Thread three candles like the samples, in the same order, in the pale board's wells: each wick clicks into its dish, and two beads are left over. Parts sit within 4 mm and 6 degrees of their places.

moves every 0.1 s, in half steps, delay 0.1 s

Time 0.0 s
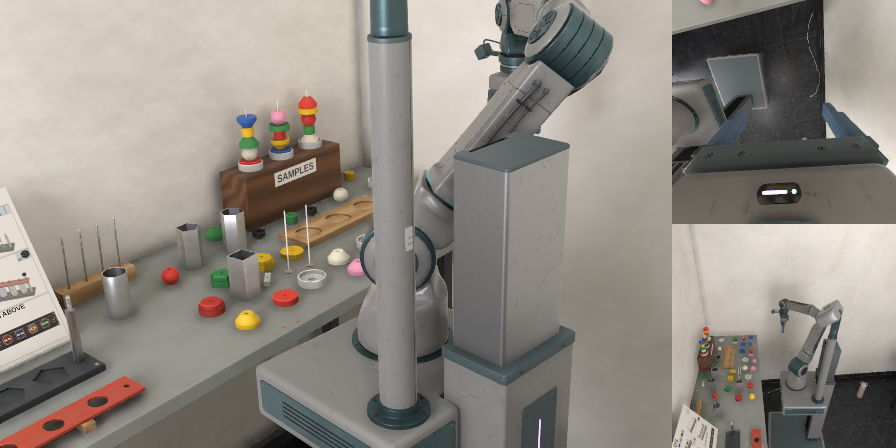C522 R576620642500600500574500567110e576560554

hold
B500500498
B500500492
B500500484
B500500475
B500500467
R502500499 B500500460
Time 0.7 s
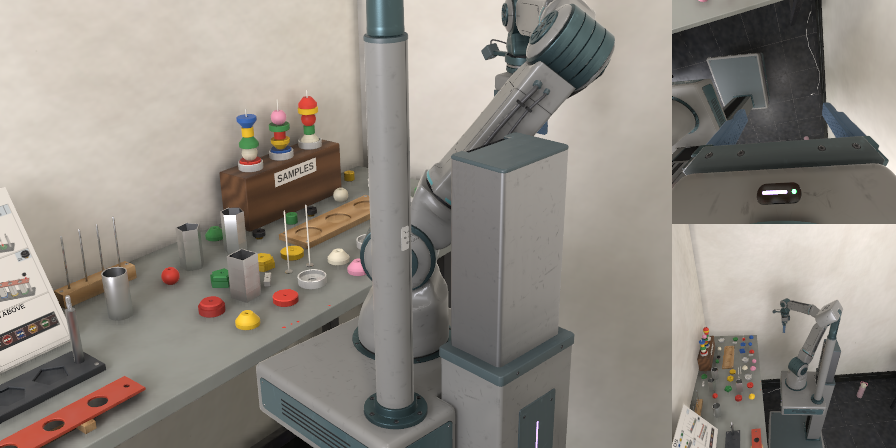C522 R580620640500600500577500564110e576560552

B500500453
B500500447
B500500440
B500500434
B500500429
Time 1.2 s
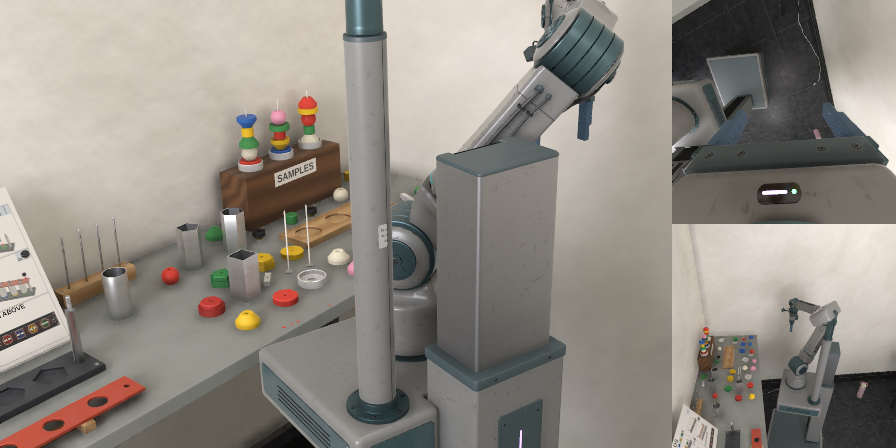C522 R596620629500600500587500550110e577560543

B500500425
B500500421
R502500499 B500500417
B500500414
B500500412
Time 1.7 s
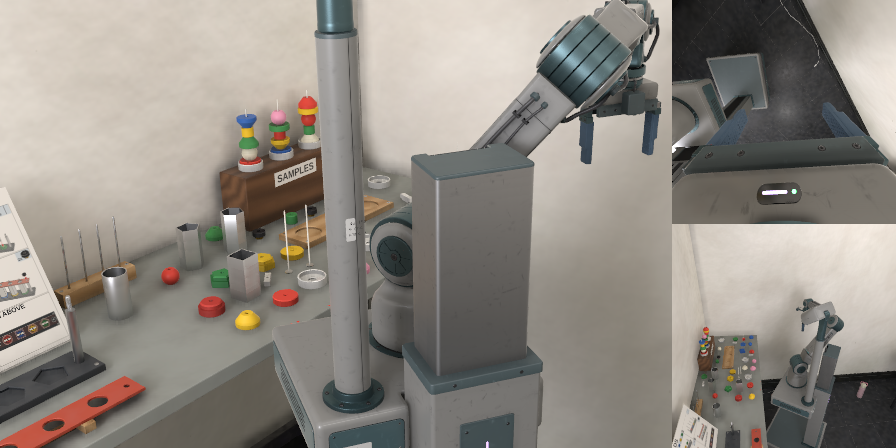C522 R614620610500600500596500528110e575560529

B500500411
B500500411
B500500411
B500500413
B500500415
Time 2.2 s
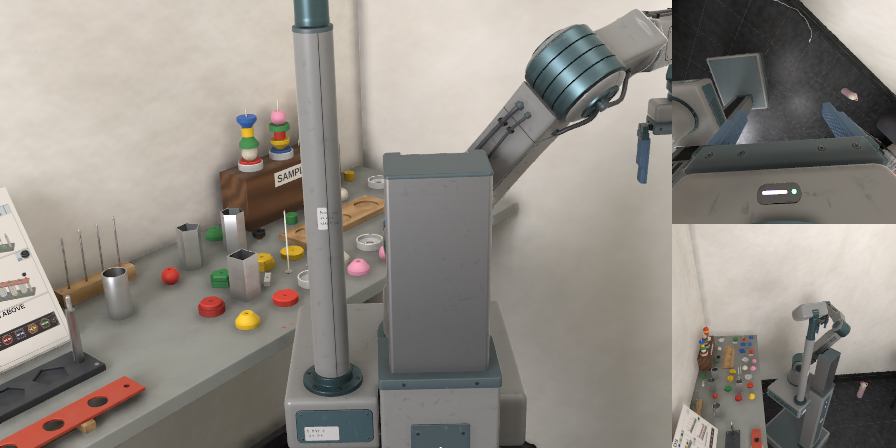C522 R631620576500600500600500493110e568560515

B500500418
B500500420
B500500425
B500500430
B500500436
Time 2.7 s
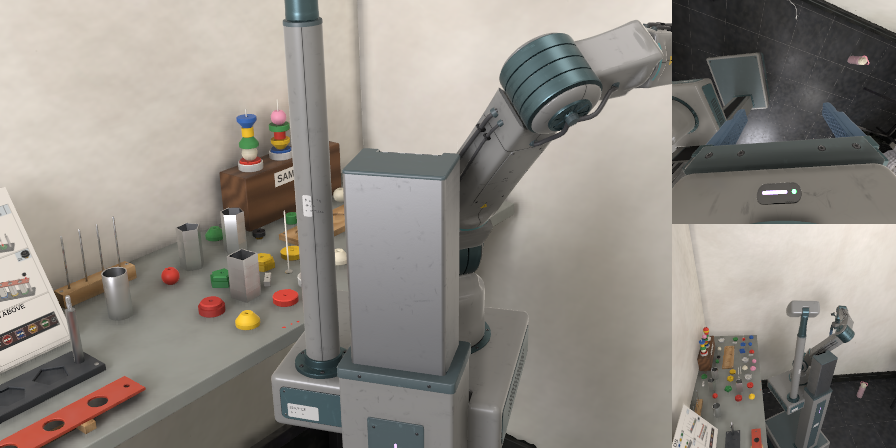C522 R636620547500600500595500467110e557560504

B500500441
R499500503 B500500448
B500500455
B500500463
B500500470
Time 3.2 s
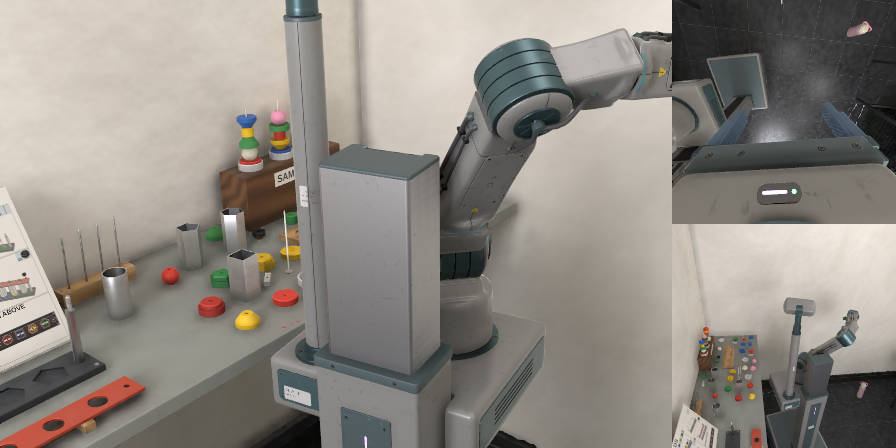C522 R634620523500600500585500448110e549560499

B500500478
B500500486
R501500502 B501500494
B507500499
B520500500
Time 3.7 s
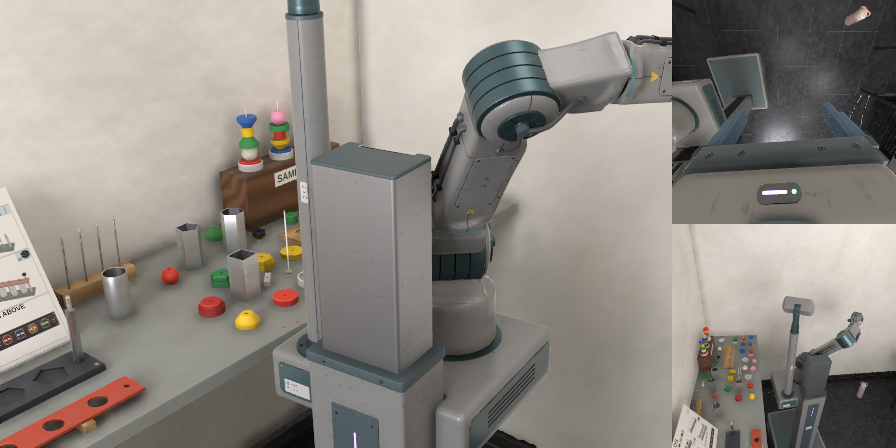C522 R631620514500600500580500441110e545560497

B535500501
R503500505 B548500501
B557500501
B561500500
B560500500
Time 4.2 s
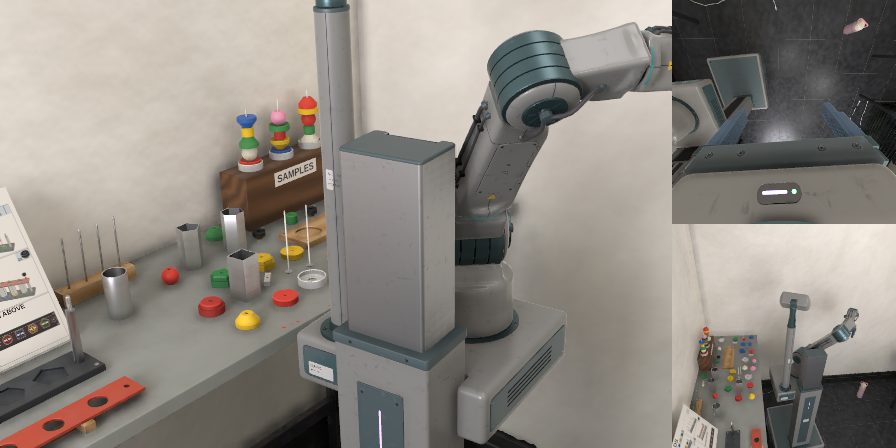C522 R643620529501600500580500441110e557560512

B554500500
B544500500
B530500500
B515500500
B504500503
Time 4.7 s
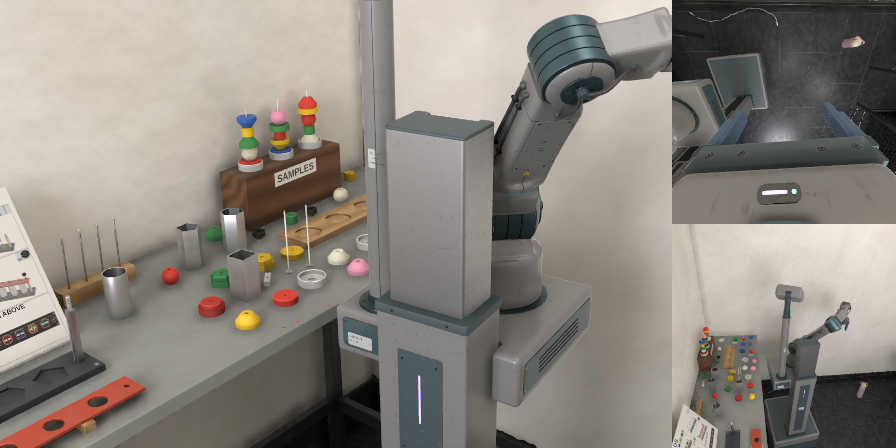C522 R658620550500600500580500441110e572560533

B500500509
B500500517
B501500526
B502500534
B503500541
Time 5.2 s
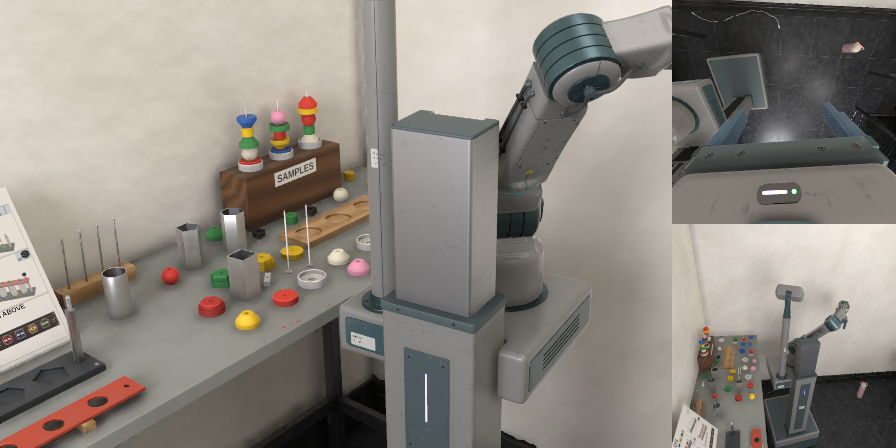C522 R660620555500600500583500444110e574560535

R501500502 B504500547
B504500554
R499500503 B504500560
B505500566
B505500570
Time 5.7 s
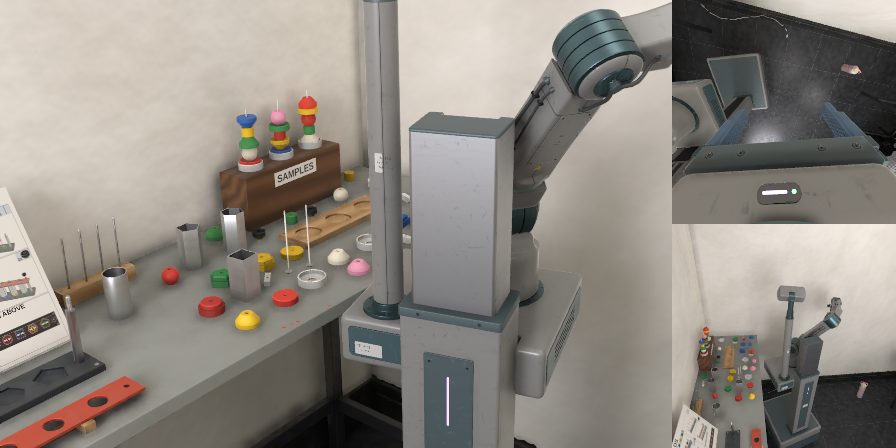C522 R663620574500600500590500457110e583560541

B506500575
B506500579
B506501583
B506501586
B506501588
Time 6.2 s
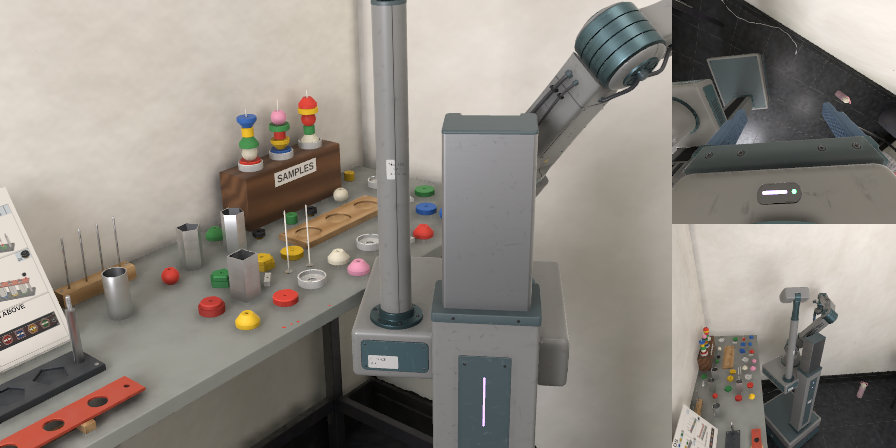C522 R662620605500600500598500482110e594560553

B506501589
B506501589
B507501589
B507501588
B506501586
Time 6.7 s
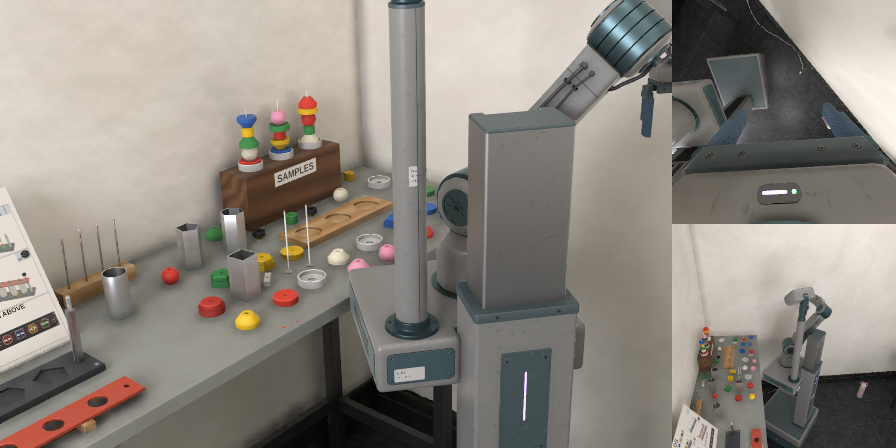C522 R649620644500600500599500517110e602560570

B505501583
B505501580
B506501577
B506501572
B505501566
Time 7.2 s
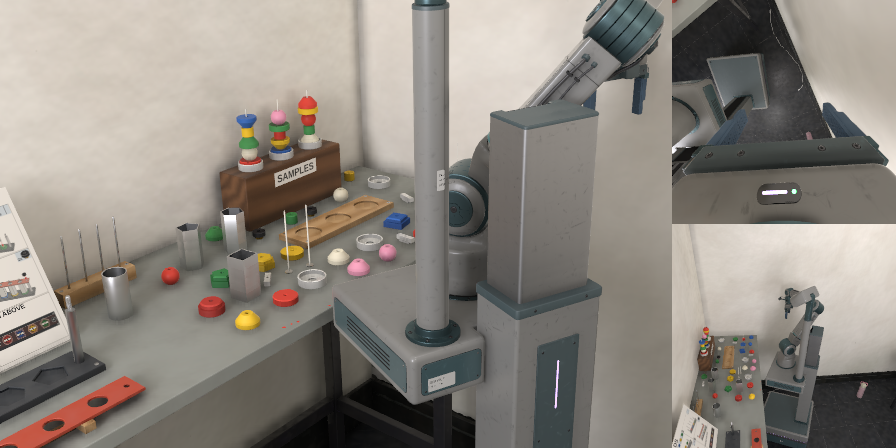C522 R628620673500600500589500545110e604560588

B504501560
B503501555
B503501549
B503501542
B503500534
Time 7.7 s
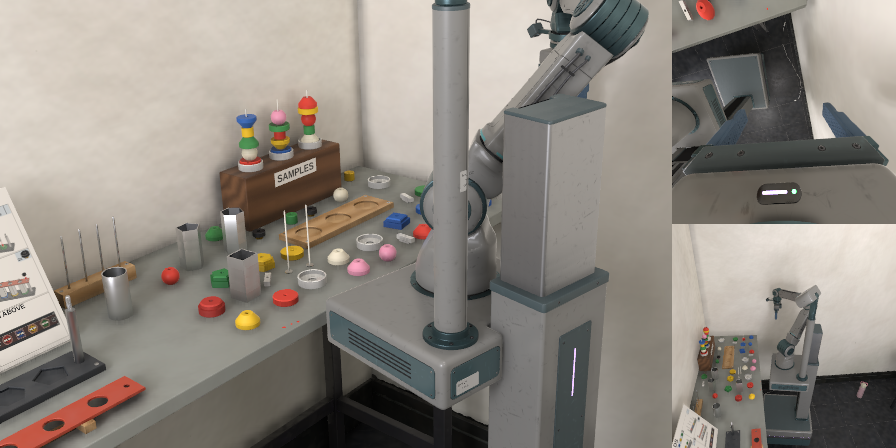C522 R609620687500600500579500562110e603560601

R502500499 B502500527
B501500519
B500500512
hold
hold
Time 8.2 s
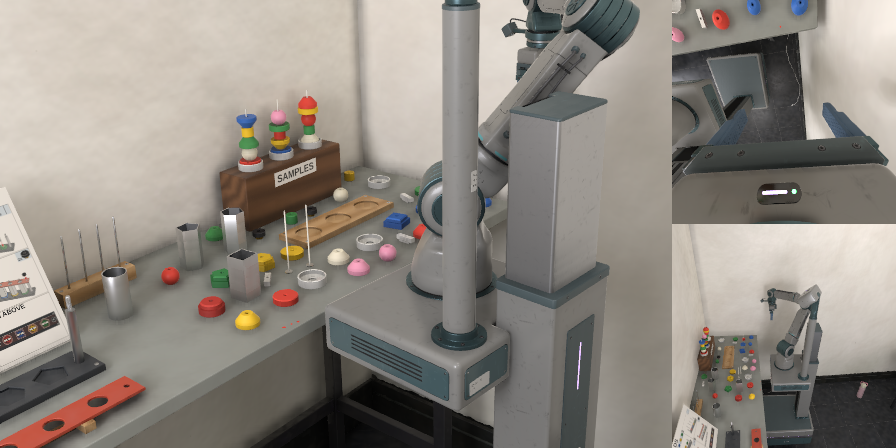C522 R598620694500600500572500570110e601560606

hold
R480490505505496504500
R457478509509494511500
R427464514515490517500
R408456517520486523500
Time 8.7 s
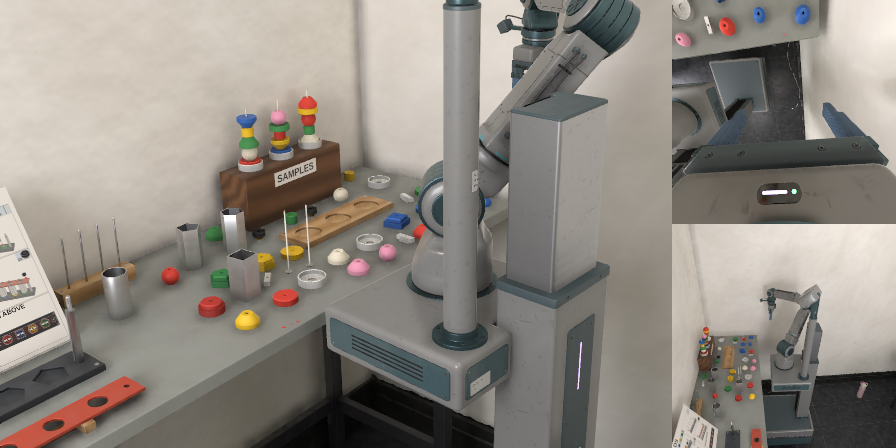C522 R594618695497600504570500572110e601560605

R395448519522484526500
R391446520521484527500
R390446522521484527500e518516508
R395448519519484528500
R414454515517488525500
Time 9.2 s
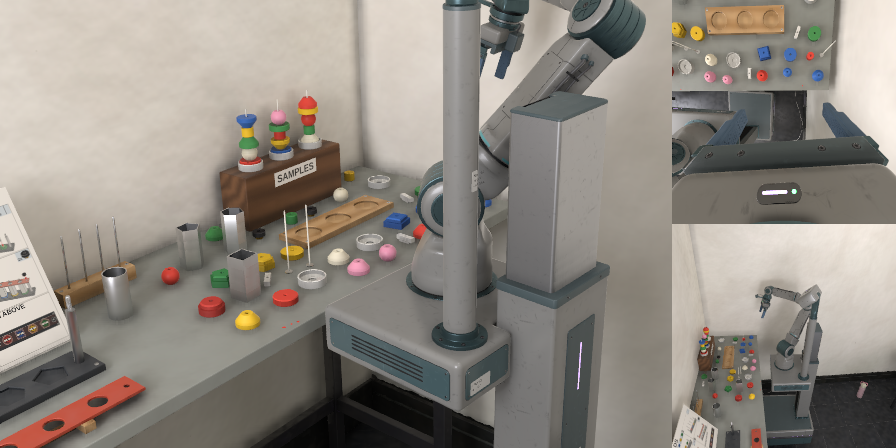C522 R568605700474595519560500580110e603562604

R434464513512490521500
R456478507508494514500
R474486506505496509500
R485492502
R492496502501498502500
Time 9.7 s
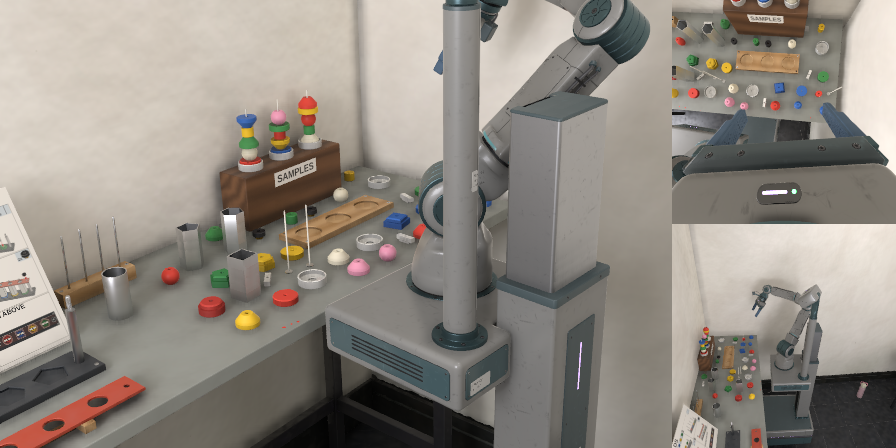C522 R552597702458587526553500585110e606564607

hold
hold
hold
hold
R491518496498502497500
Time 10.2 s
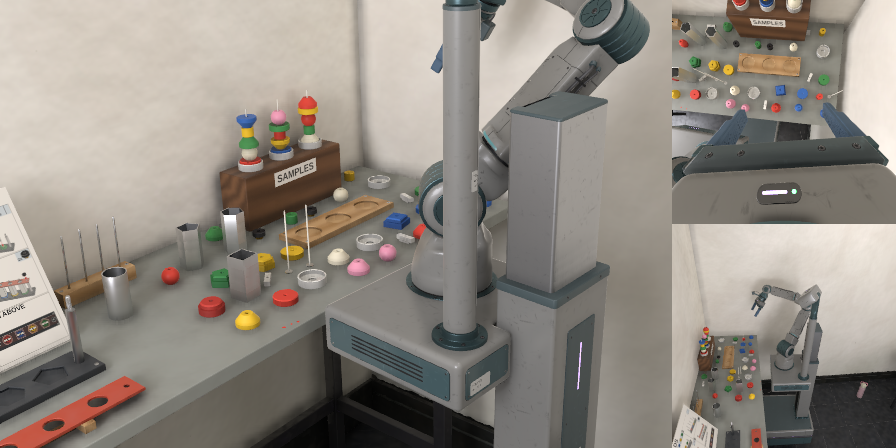C522 R551597703458587526552500585110e606564607

R479540491495504491500
R466566485491506484500
R457582481489508481500
R450592478486508480500e451462515
R447596477485510479500e442460524
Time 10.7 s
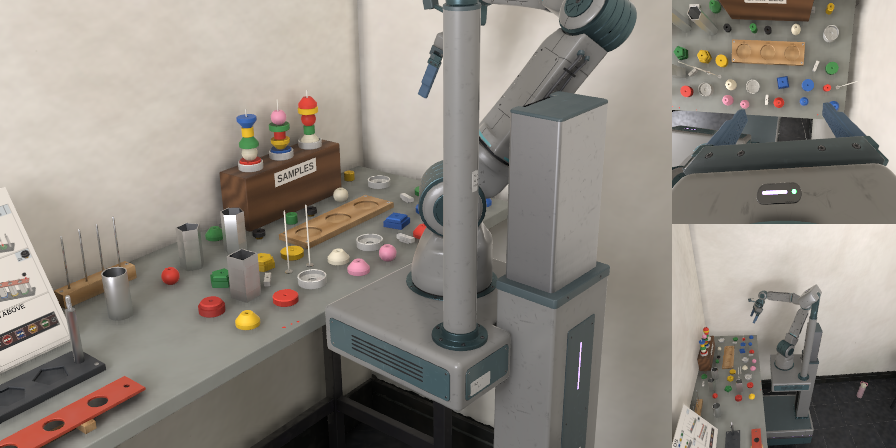C522 R544612700469593522557500582110e600559607

R449598476484510477500
R449596476484508477500
R448596475483508480500
R449596476483510480463
R453588479484510481500e412476563
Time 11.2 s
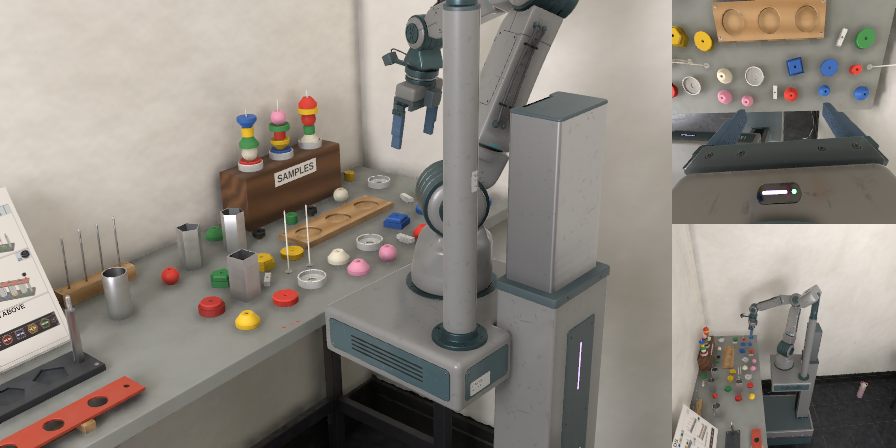C522 R531635695487599510562500578110e581548617

R456580480485508483500e447498575
R457580479485508483500e484522595
R455584478485508483500e501542617
R450586478483508482500e494554629
R450590478483508482500e470556627
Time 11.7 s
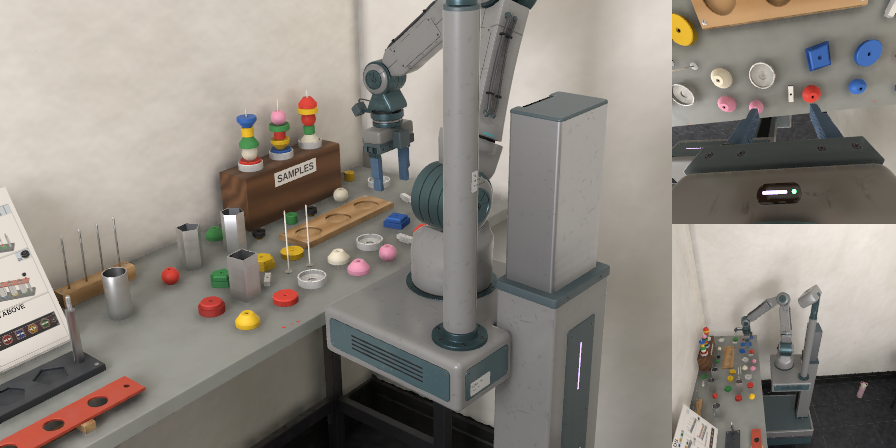C522 R518659689505600495569500572073e569550639

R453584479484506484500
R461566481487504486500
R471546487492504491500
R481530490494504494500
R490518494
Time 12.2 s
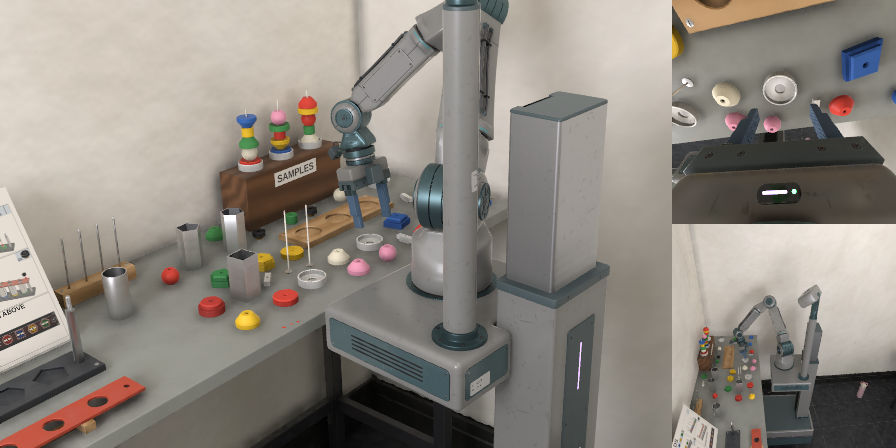C522 R509676685516597483573500568073e560562665

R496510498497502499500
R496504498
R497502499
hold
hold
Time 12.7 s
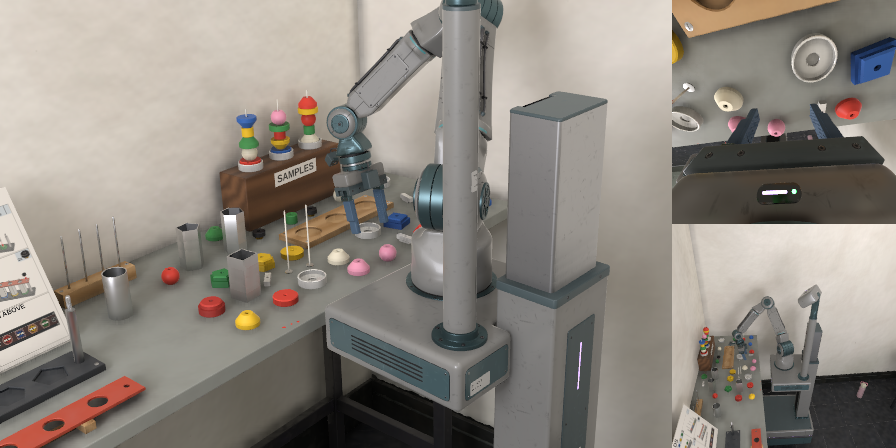C522 R507679684517597481574500567073e558565668

R497504515
R497510530502500499500
R496520528
R497530515
R499532505
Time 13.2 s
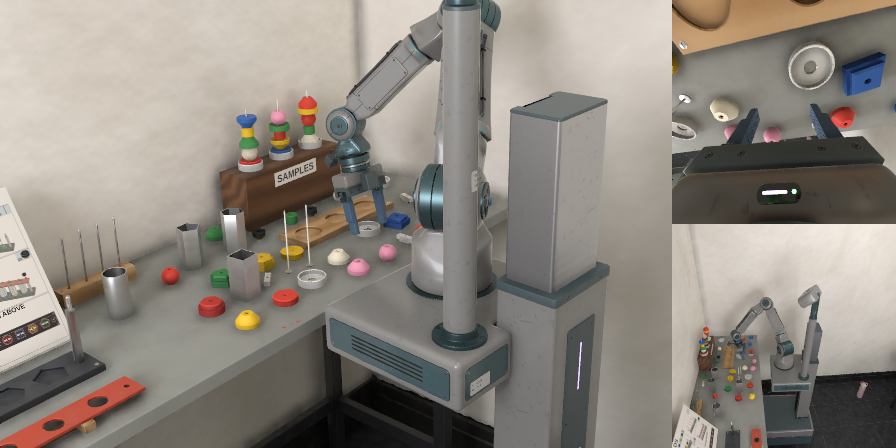C522 R507681688517597481574500567073e557568671

R501530502
R500520500
R499510498
hold
hold
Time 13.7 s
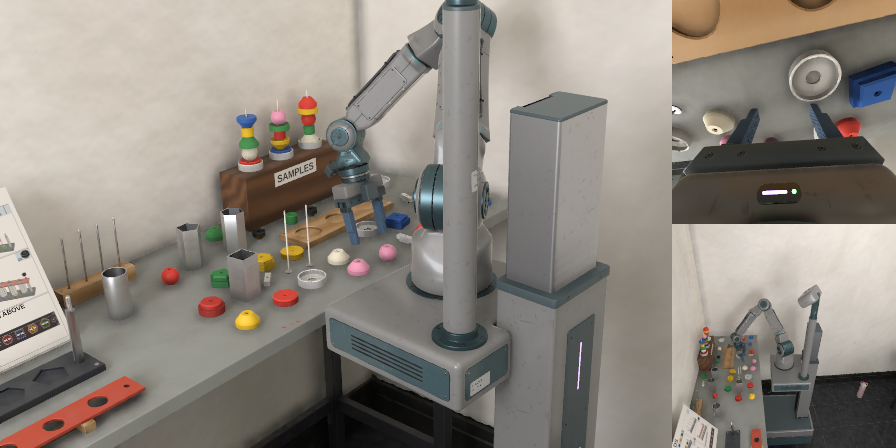C522 R506687689517597482574500567073e556572675

R500500500500500500460
R500500500500500500460
R500500500500500500460
R500500500500500500463
hold
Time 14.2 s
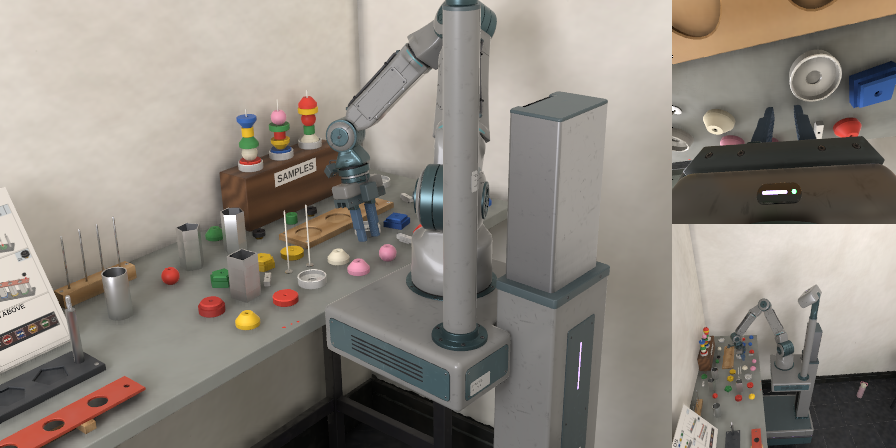C522 R506687689517597482574499567028e556572675

hold
R500498500
R497484502
R490466506
R470450513
R450442522
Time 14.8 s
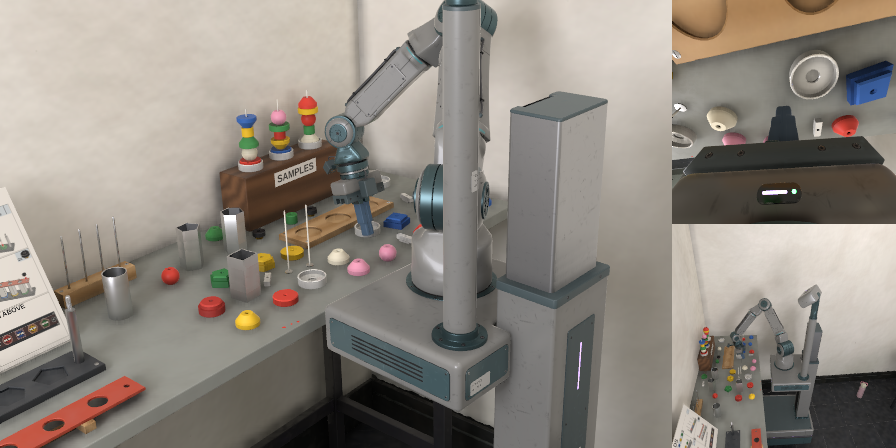C522 R506684689517597482574499567000e556570674

R432444530499498498500e461496504
R422450534e450506513
R417458537e447516520
R415462538e446522522
R415466538e442524524
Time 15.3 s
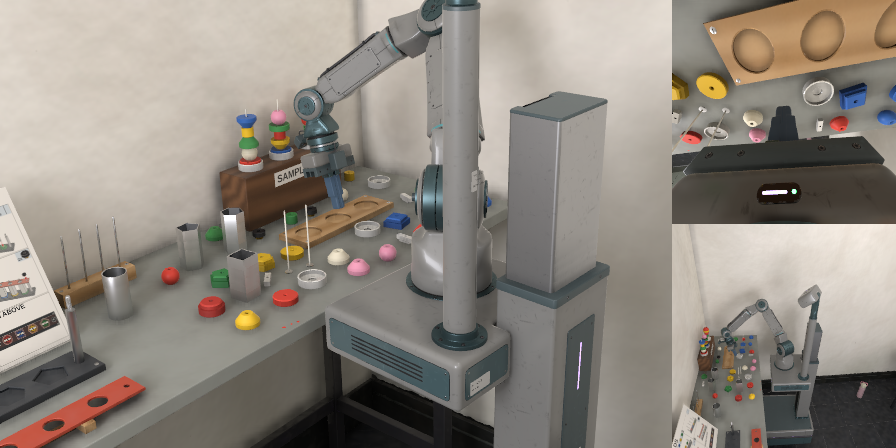C522 R488670697518597481573499568000e547570675

R419470536e443526522
R434476529e451522515
R452482521
R467486515
R478490510
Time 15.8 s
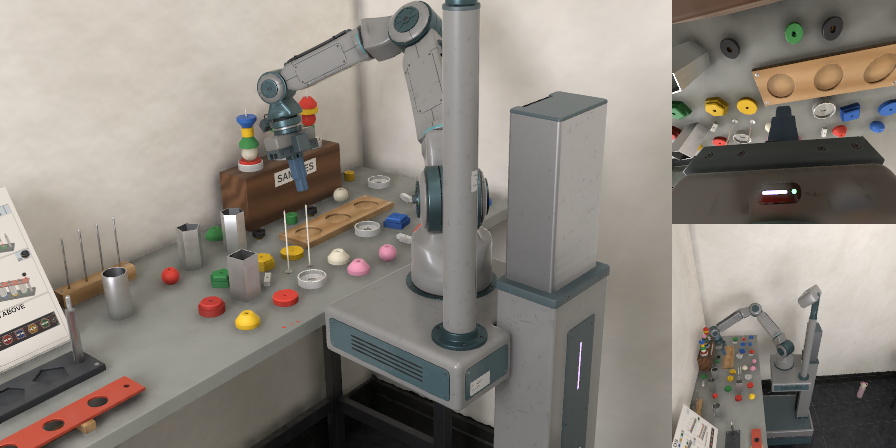C522 R470663705518597481574500568000e533576680

R485494506
R492498502
hold
R500500500
hold
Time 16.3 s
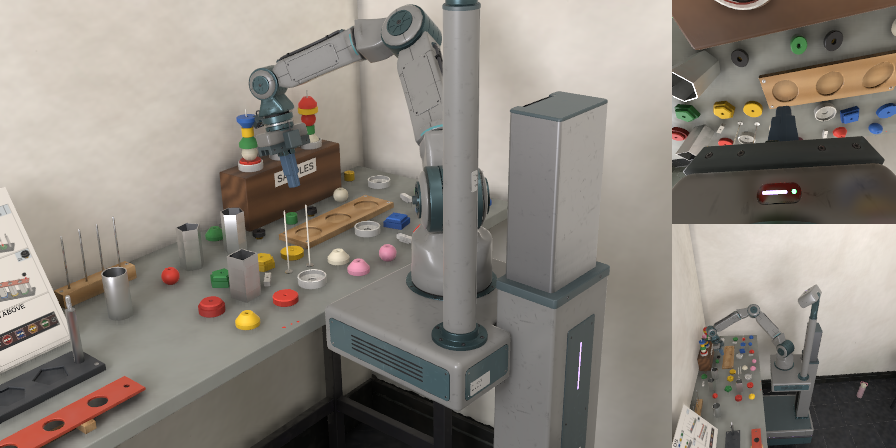C522 R466661706518597481574500568000e531577681

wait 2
R513506499499494498500
R530512496496486498500
R553520495495476496500
R565526492494468494500
R572530493493464492500
R576532491493462492500
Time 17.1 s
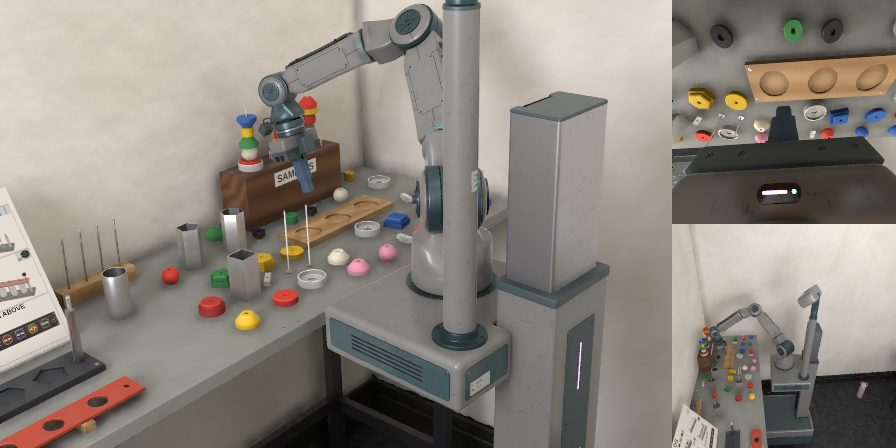C522 R476665705523595482562500578000e536577681

R577532492495462491500
R577530492498462492540
R575530493498464492540
R572528493497466490540e528492493
R560524495498472492534e519492493
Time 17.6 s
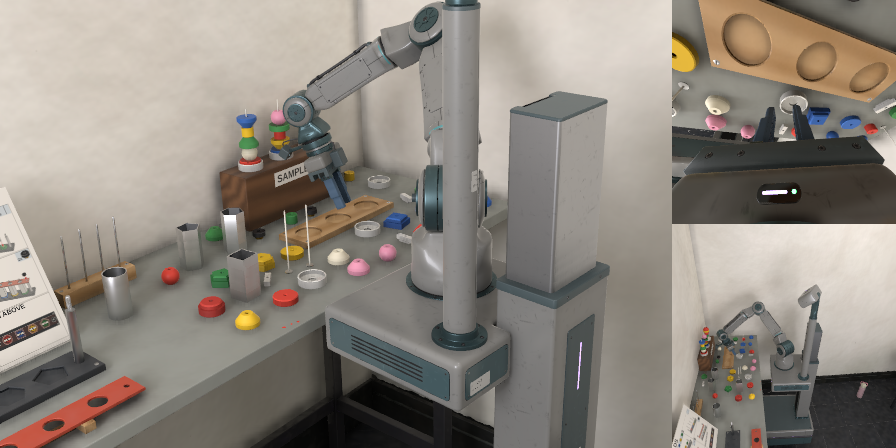C522 R494673703534593487535500594024e545577681

R545518497499478494500
R530512499498484497500
R518508499499490498500
R511504498
R506502499500498500500
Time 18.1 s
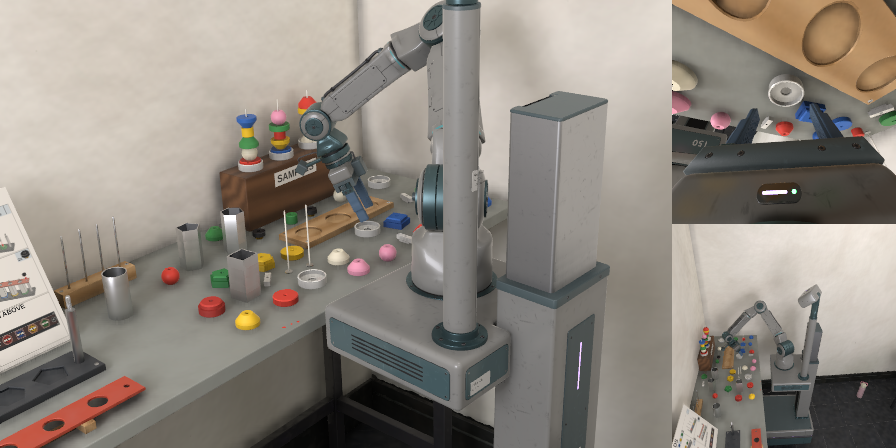C522 R506678703541591493515500599073e549576680

hold
R500500500
hold
hold
R501516506
R501532509502500499500
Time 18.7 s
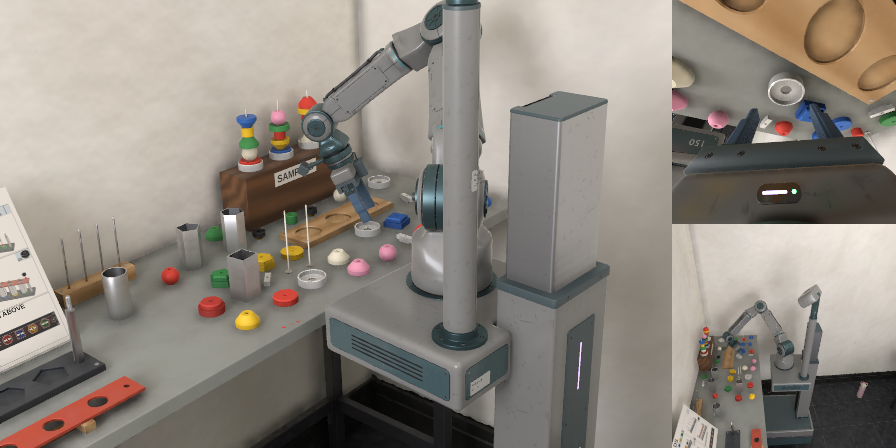C522 R507679702542591494513500599073e550576680

R502538508
R501532502
R500520500
R500510500
R500504500
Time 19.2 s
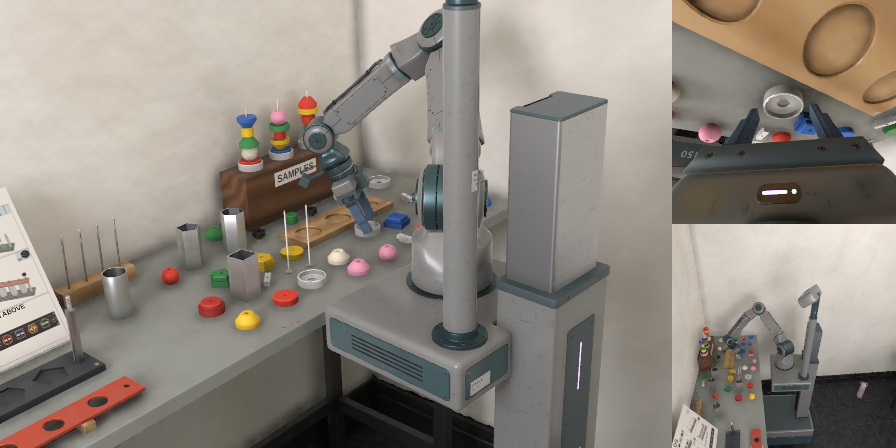C522 R508686704542591495513499599073e549580683

hold
hold
R500498500500500500460
R500498500500500500460
R500500500500500500460
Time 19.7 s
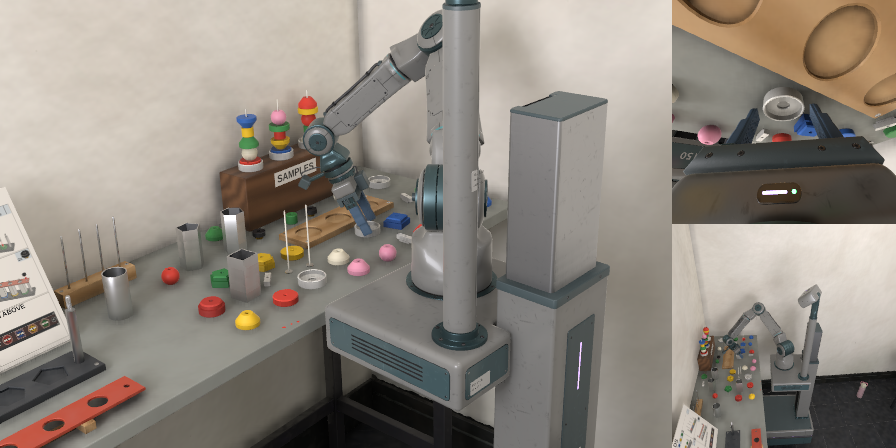C522 R508687704542591495513499599073e549581684

R500500500500500500490
R498496501500500500490
R493480500500500500490
R486460499
R466438497
R442426497
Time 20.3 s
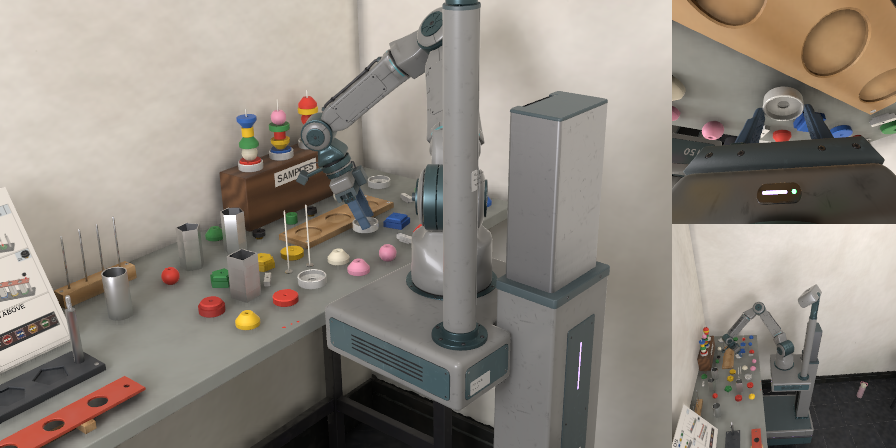C522 R506683704542591495513499599057e548579682

R424426496e451478484
R414430495
R408434493
R406440494
R406444494
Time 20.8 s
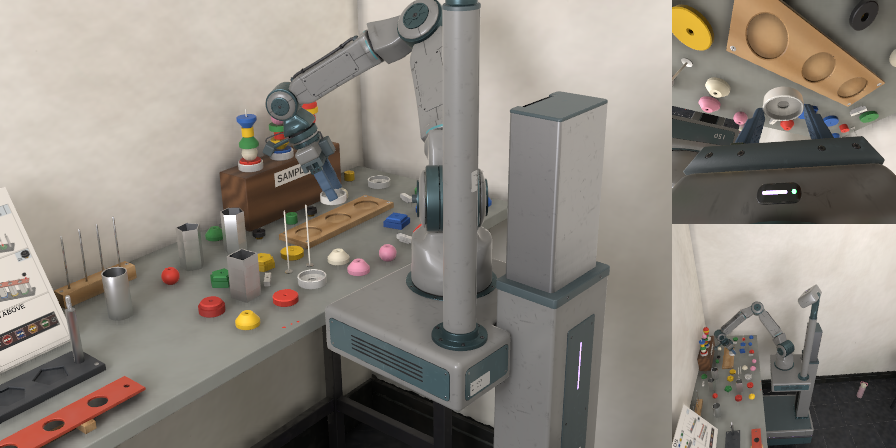C522 R487664702542591495513500599057e537574679

R409446495
R424454496
R442466497
R463478496
R476486498
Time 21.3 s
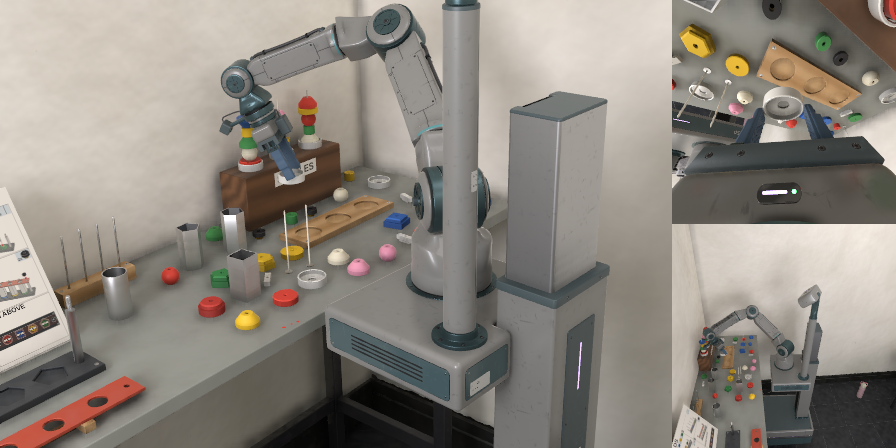C522 R466651701542591494513500599057e522577678

R487492501501500497500
R494496501
R496498500
hold
hold
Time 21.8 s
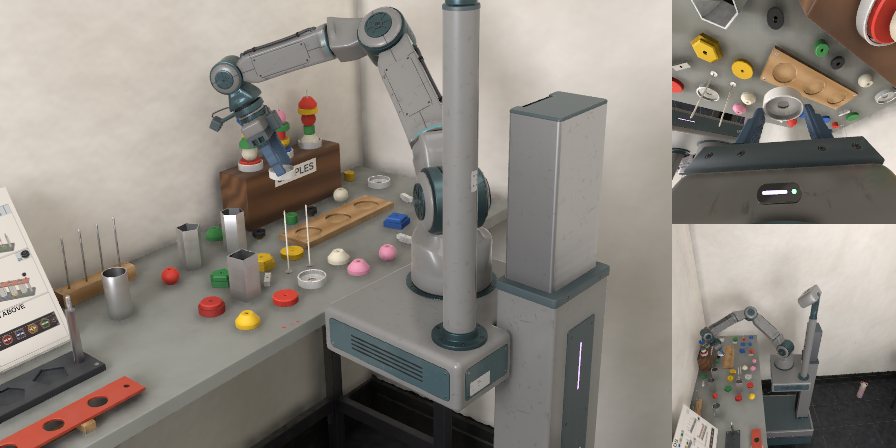C522 R462649701543590495513500599057e518578678

hold
hold
R504510500
R509520499
R515528498
R518530499
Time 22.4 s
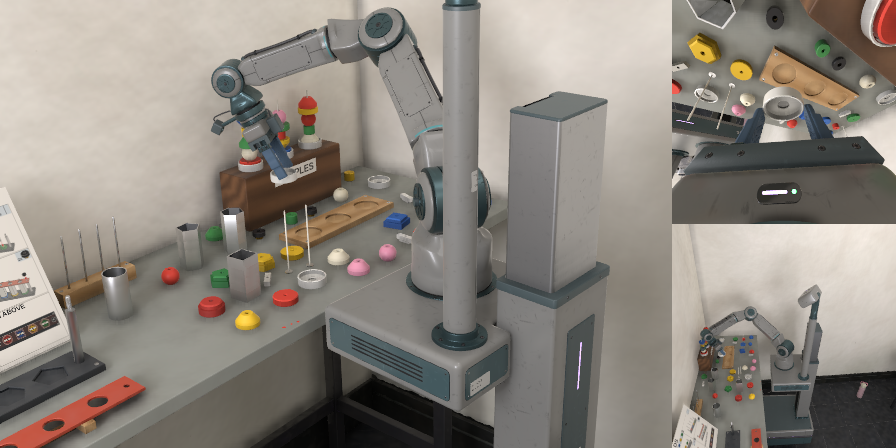C522 R463652701543590495513499599057e519578679

R521532500
R521534500
R523538500e515502505
R524542498e515502505
R524546498e514508508
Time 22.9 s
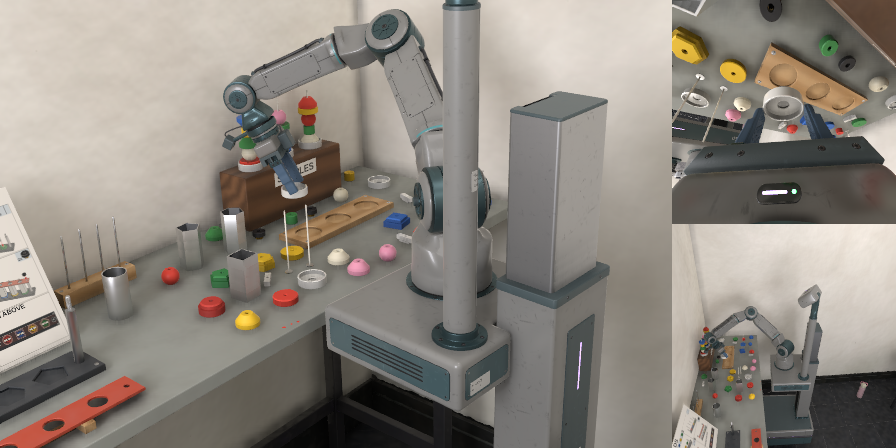C522 R468660701543590495513499599057e522579681

R522548499498500501500e512512512
R519550501e508516514
R513552499
R508558498e505532520
R506558499e509546527
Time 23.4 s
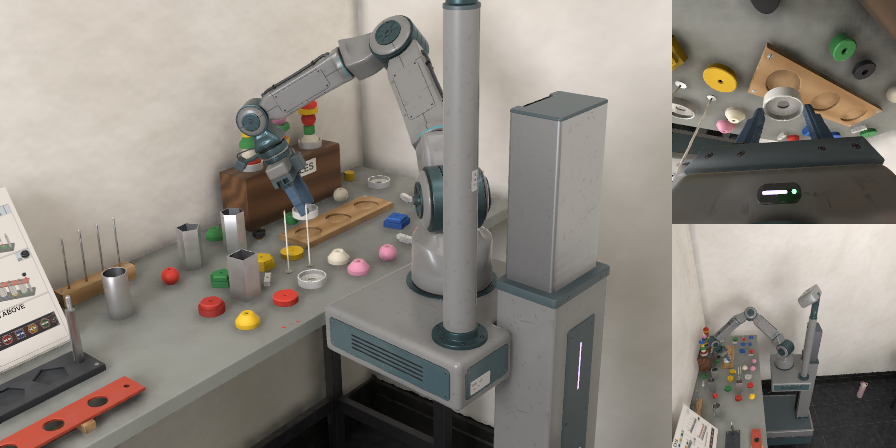C522 R473675700543590494513500599057e524583684

R504542500e509538523
R502524499e505522513
R499514498
R500512500
R498508501
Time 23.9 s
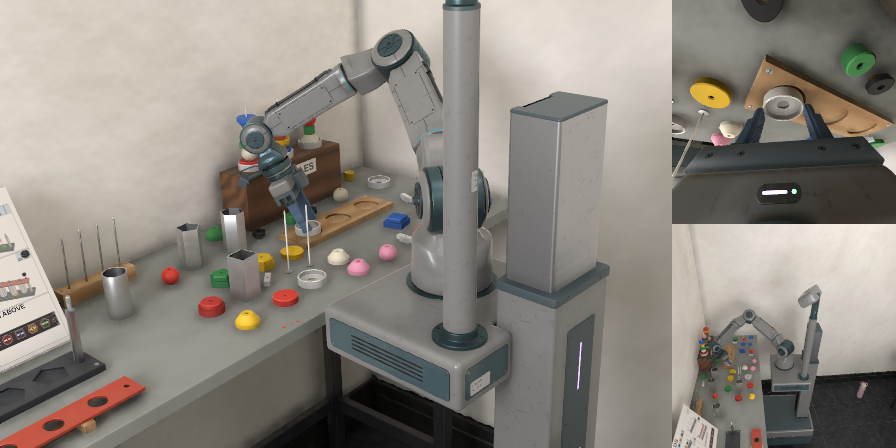C522 R474683700543590494513500599057e525591688

R500506500501500502515
R499506498
hold
hold
hold
hold
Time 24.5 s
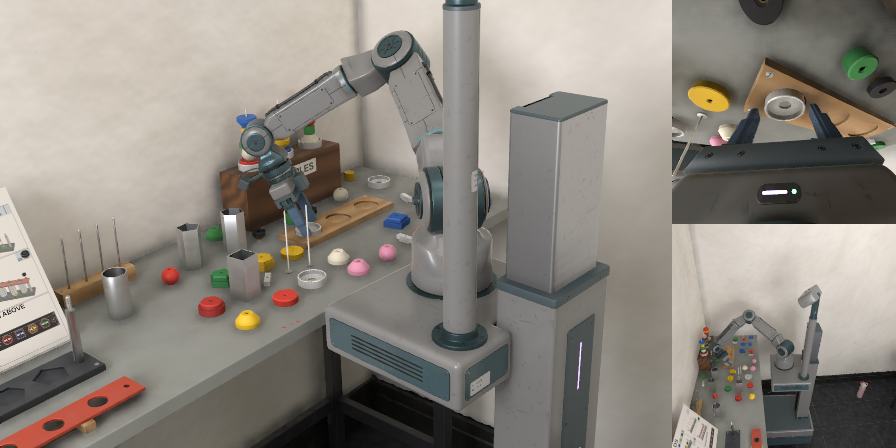C522 R474684700542591495513500599072e525591689

R497482502
R491464501
R489454497
R486454487498504501500
R475456468500514504500
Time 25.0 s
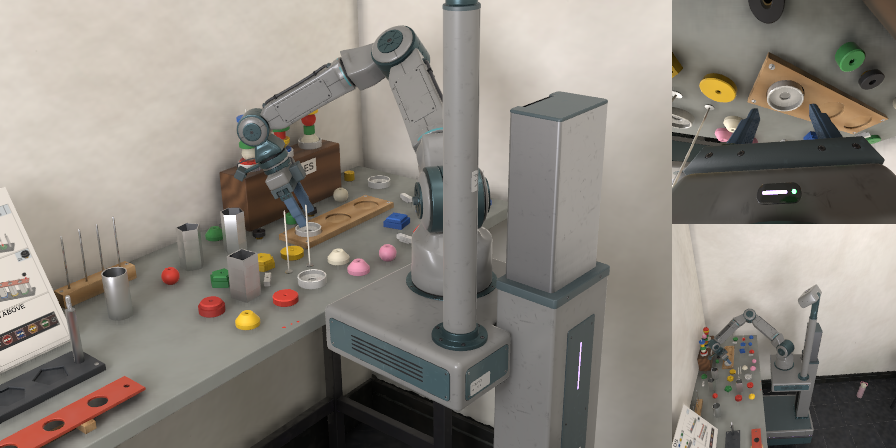C522 R473679700542591495513500599072e525589687

R461458449502524508500
R455460434503530510500
R456460428503534512500
R467462424503534512500
R479462424504534511460
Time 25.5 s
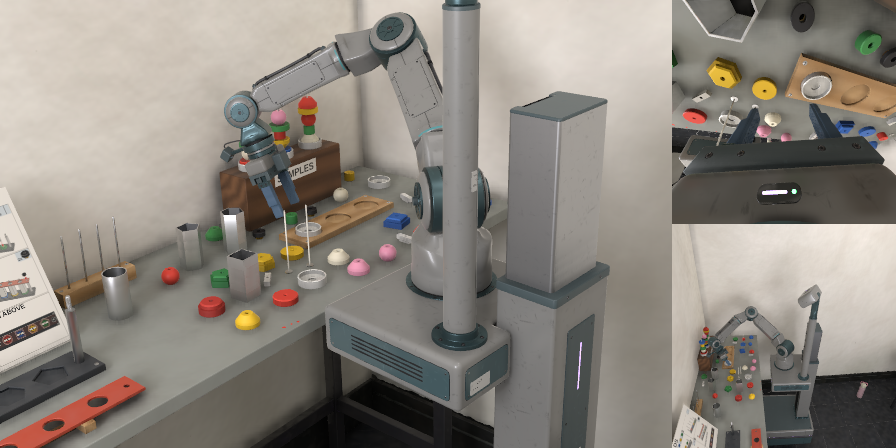C522 R462667685532594488537500593072e524581682

R491462422507534512500
R503460422507534512500e529436451
R513460423506532510500
R516462428506530510500
R516470440505526509500
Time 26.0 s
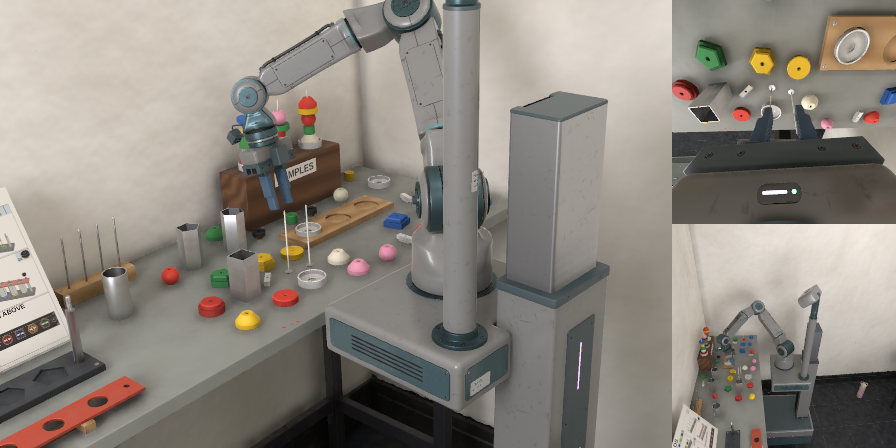C522 R462657665519597486562499578032e530567671

R515478454503520505500
R511486471502514503500
R508490482501508502500
R506492487501506502500
R502496492
